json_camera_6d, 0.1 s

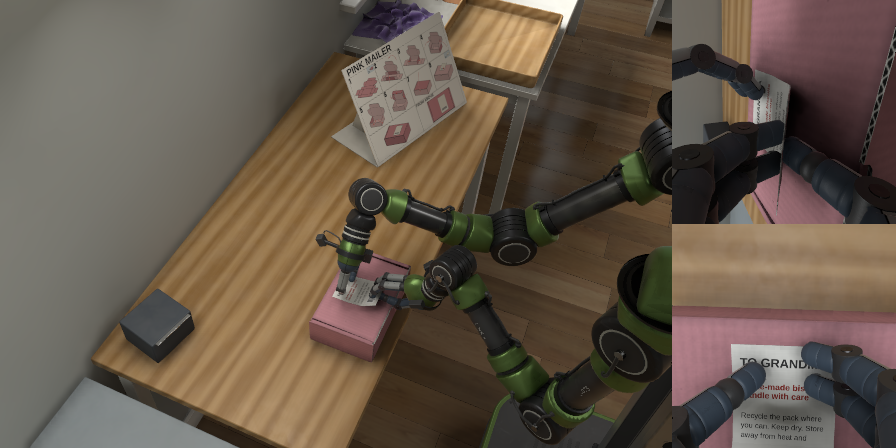R 21 136 1599, -12 65 75, 29 -70 65, 24, tips 0 -21 146, 12 20 147, -12 20 146. L 97 159 1574, -78 8 62, 47 73 50, 0, tips 0 5 145, 12 -6 146, -12 -6 146. Base. Camera 2156, 0 -67 -75
{"right": {"position": [0.021, 0.136, 1.599], "rotation": [-0.949, -0.298, 0.108, 0.294, -0.700, 0.651], "gripper": 0.024, "thumb": [0.000, -0.021, 0.146], "index": [0.012, 0.020, 0.147], "middle": [-0.012, 0.020, 0.146]}, "left": {"position": [0.097, 0.159, 1.574], "rotation": [0.407, -0.683, 0.606, 0.469, 0.726, 0.503], "gripper": 0.000, "thumb": [0.000, 0.005, 0.145], "index": [0.012, -0.006, 0.146], "middle": [-0.012, -0.006, 0.146]}, "base": [0.000, 0.000, 0.000]}

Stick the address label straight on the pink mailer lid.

{"right": {"position": [0.021, 0.141, 1.605], "rotation": [-0.949, -0.298, 0.108, 0.294, -0.699, 0.652], "gripper": 0.024, "thumb": [0.000, -0.021, 0.145], "index": [0.012, 0.020, 0.146], "middle": [-0.012, 0.020, 0.146]}, "left": {"position": [0.098, 0.158, 1.574], "rotation": [0.407, -0.683, 0.607, 0.470, 0.726, 0.502], "gripper": 0.000, "thumb": [0.000, -0.019, 0.131], "index": [0.012, 0.013, 0.135], "middle": [-0.012, 0.014, 0.136]}, "base": [0.000, 0.000, 0.000]}
